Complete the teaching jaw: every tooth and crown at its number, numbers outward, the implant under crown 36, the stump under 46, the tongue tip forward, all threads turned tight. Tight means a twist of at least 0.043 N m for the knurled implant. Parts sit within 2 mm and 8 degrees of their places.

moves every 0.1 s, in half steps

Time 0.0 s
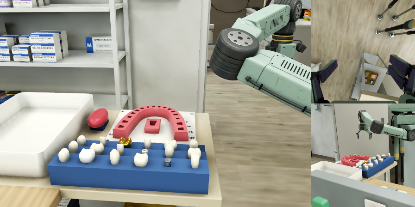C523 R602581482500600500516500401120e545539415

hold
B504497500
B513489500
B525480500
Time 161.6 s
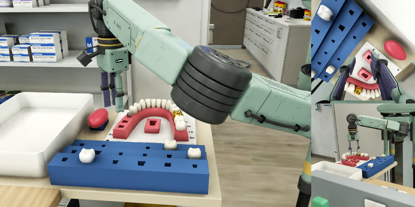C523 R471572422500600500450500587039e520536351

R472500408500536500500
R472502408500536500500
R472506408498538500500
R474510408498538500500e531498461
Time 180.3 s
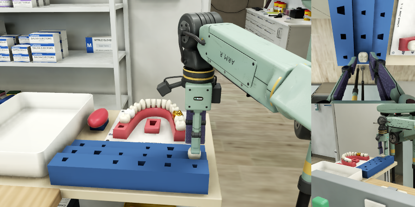C523 R521583391500600500511500599032e561543312

R500512502
R498522504
R498516502
R500504502500502500500
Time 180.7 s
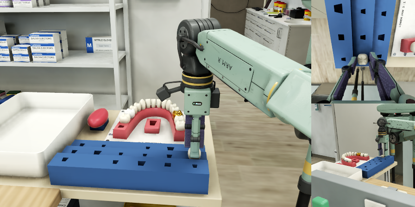C523 R521586391500600500510500599032e560544312

R502500504
R501502506
R500504504
R500506500
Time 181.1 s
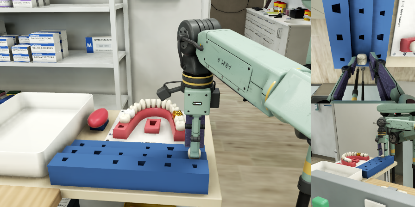C523 R521586392500600500511500599032e560543312

R500512500
R500514500500500500487
R500512500
hold
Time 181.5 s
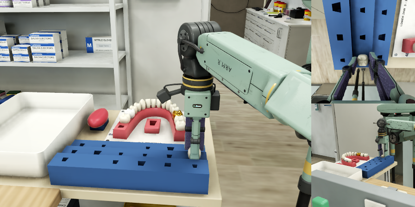C523 R521587391500600499511501599030e560544312

R500508502
hold
R500508502502500500491
hold
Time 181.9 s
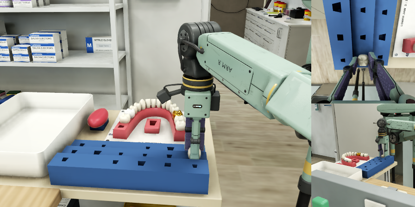C523 R521587391500600499511501599027e560544312

R500508502
hold
R500504502
R500486502
R500462502502498498500
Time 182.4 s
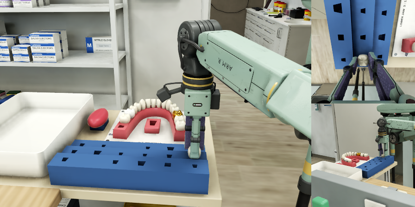C523 R521585391500600499511501599027e560543312

R498440504502488500500
R491434507500478500500
R478444518500470500500
R466460530500466500500
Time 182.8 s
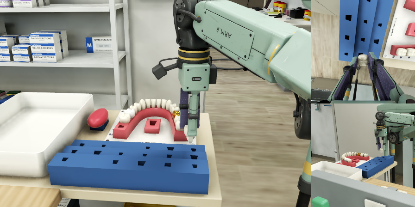C523 R519573393500600500496500600027e560534316

R459476538500464500500
R455486541500462500500e456476535
R453494541500462500500e444496534
R451498541500464502500e440506533
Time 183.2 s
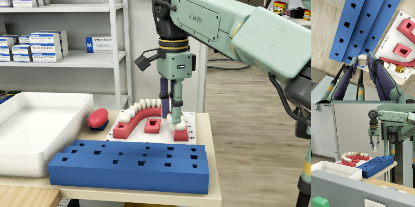C523 R508570403501600500465500594027e551528324

R451502543500464502500e441506535
R453504541500464502500e451500537
R453506541502462500500e451506537
R453508543502462502500e451510537
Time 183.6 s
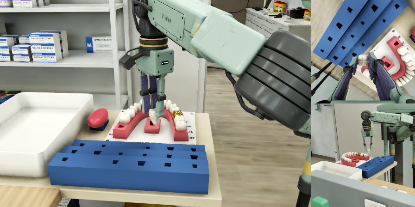C523 R498571412501600500441500580027e539528332

R453510541500464502500e455506539
R453510541500464502500e453514541
R455510541500464502500e459512540
R455514541500462500500
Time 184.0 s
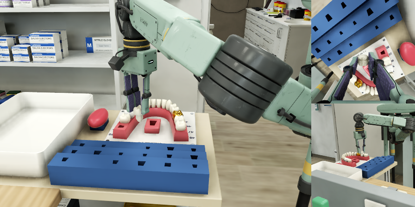C523 R487573421500600499421501561027e529531342

R455514539500464500500
R453516541502464502500e467510540
R455520537502464502500e462528536
R460528534500464502500e468522534
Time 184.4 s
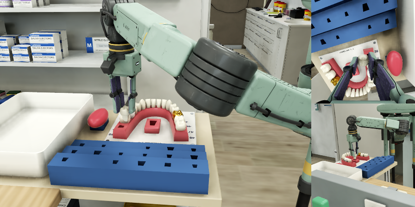C523 R477577429501600500407501536027e521533351

R473530525500468502500
R484530514500474502500
R493518505502486500500
hold
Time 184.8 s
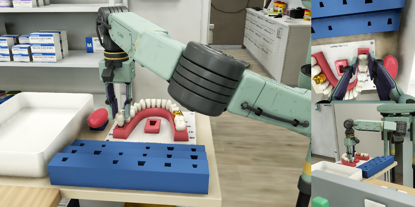C523 R474582432500600500402500521027e518534355

hold
hold
hold
hold
R500510500
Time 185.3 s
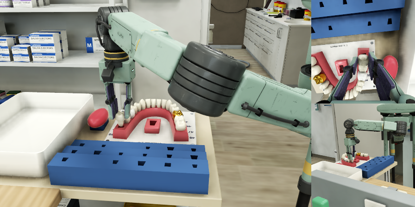C523 R474582432500600500402500521027e519535355

R500520502
R498526502
R500524500
R500518500
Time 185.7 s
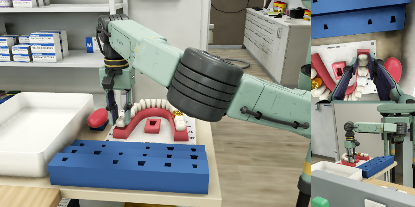C523 R474587432501600500402500521027e518537354

R500512500
hold
hold
R500504500500500500510
R500504500500500500509
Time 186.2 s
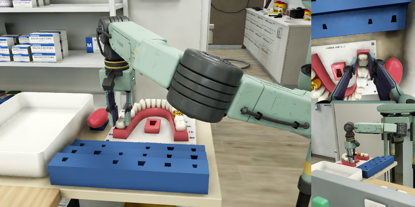C523 R474588432500600500402500521028e518537354

hold
hold
hold
hold
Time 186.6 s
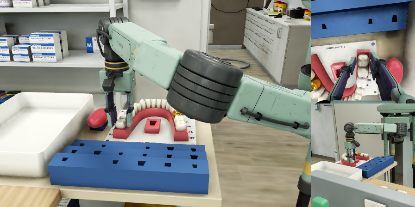C523 R474588432500600500402500521036e518537354

R500480502500498502500
R496462504500496504500
R482452520501494508500
R464456536503494510525
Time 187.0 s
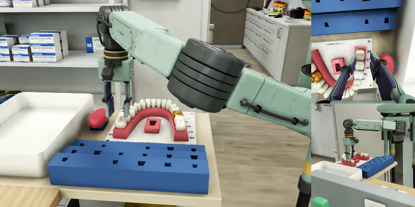C523 R471580435496600501402496518036e518534356

R446474552503494510500
R439498557501492510500
R443516554501492512500
R454524545502492514500
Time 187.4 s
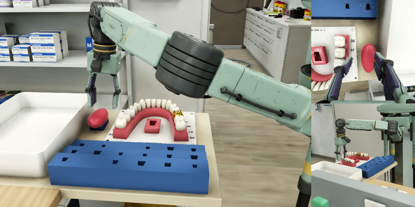C523 R460580446489599501401489513057e514533369

R470530529503494512500
R486532513501496508500
R496522504
hold
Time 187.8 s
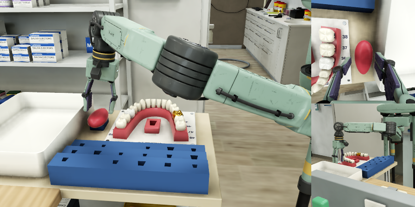C523 R456585450484599501402483510061e512535372

R500500500
hold
R500504500
R498514500500502502500
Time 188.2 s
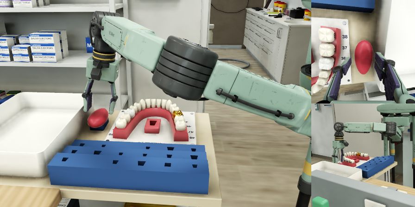C523 R456586450483599502402483510061e512535371

R494528501
R492534501500502500500
R494534501
R494534501e492524497
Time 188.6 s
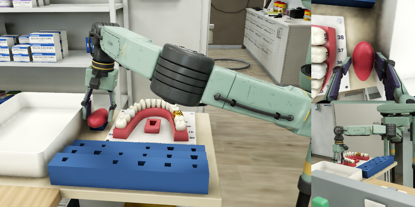C523 R455593450483598502402483511061e511538371

R496532502
R498520500
R498508500500500498500
R500504500499500490500
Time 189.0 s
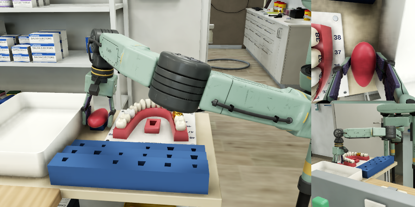C523 R454597450484599502402484511061e510541371

R500508500498500482500
R498510500499500478500
R498510500498500480500
R500506500497500488500
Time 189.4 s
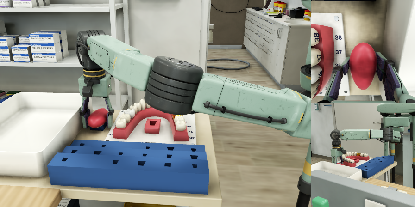C523 R454599450499600500401499511061e508544377

hold
hold
R500500500500500500487
hold
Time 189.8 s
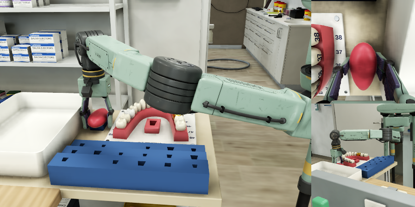C523 R454599450500600500401500511058e507545378

hold
hold
hold
R500500500500500500492
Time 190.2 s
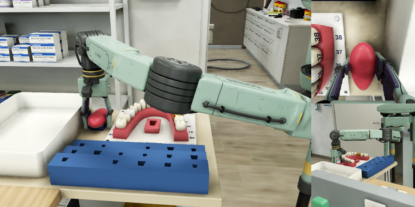C523 R454599450500600500401500511055e507545378

hold
hold
R500486500
R500472500
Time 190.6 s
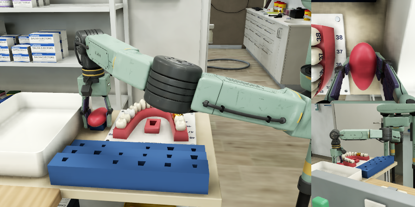C523 R454597450500600500401500511054e507544378

R500460500
R500456500
R500464500
R500472500
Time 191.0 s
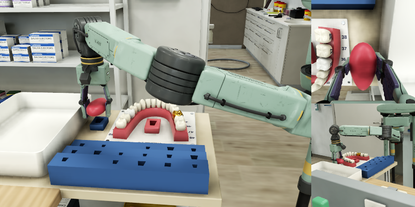C523 R454589450500600500401500511054e508540379

R500486500
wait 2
R500500500
hold
R504490498
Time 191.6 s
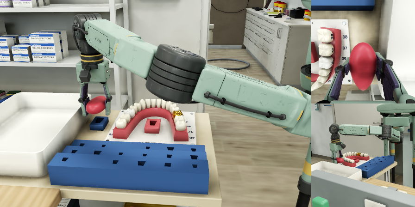C523 R454588450500600500401500511054e509540379

R512476497
R533462492
R558458487
R575460483
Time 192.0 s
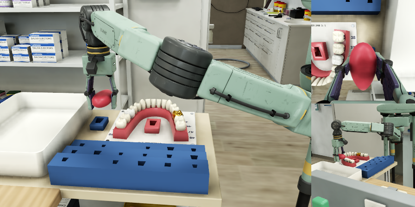C523 R461581448499600500401499511054e511535375

R585464480
R587472480
R593480481e526482449
R591496480
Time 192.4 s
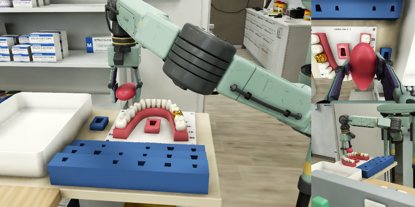C523 R480575444499600500401499511054e518529363

R589514478
R571540482500498498500
R545568491
R523580497
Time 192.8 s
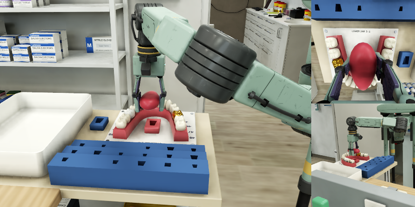C523 R496583440499600500401499511054e521530354

R506570499e487536490
R502554498e489530495
R502540500
R500524500
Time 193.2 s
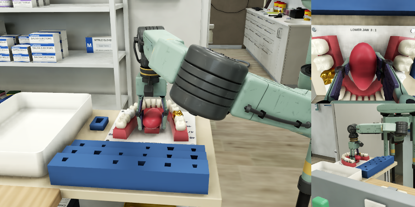C523 R497596440500600500401500511054e519535353

hold
hold
R500504500500500500510
R500504500500500500509
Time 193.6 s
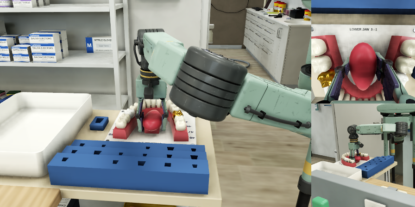C523 R497597440500600500401500511054e519536353

hold
hold
hold
hold
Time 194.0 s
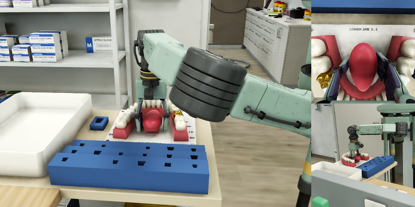C523 R497597440500600500401500511064e519536353

R500480500
R500460498500500500540
R500438498500500500540
R500422498500502500540
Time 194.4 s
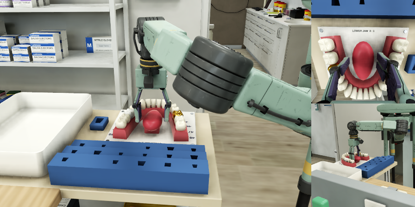C523 R497589440500600500401500511070e520532353

R503414494500510500540
R506412487500518500540e514478500
R511416475498522500534e515484492
R514422465498522498500
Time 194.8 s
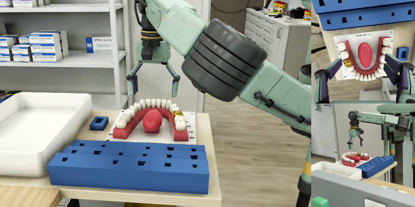C523 R498568436499600500403499524108e524527352

R517438462500516498500
R517452460500510500500
R514466465
R511478475
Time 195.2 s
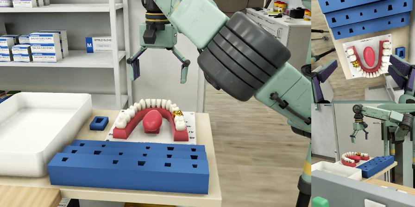C523 R502558428499600501405499530120e529525347

R506490485
R503498494
R500500500
hold
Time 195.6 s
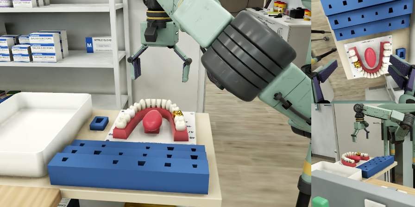C523 R502557427500600500405500530120e530524346

hold
hold
hold
hold
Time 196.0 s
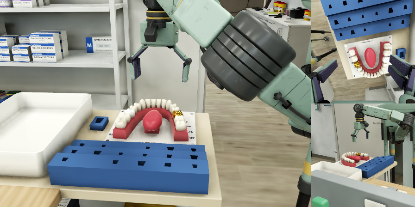C523 R502558427500600500405500530120e530524346

hold
hold
hold
hold
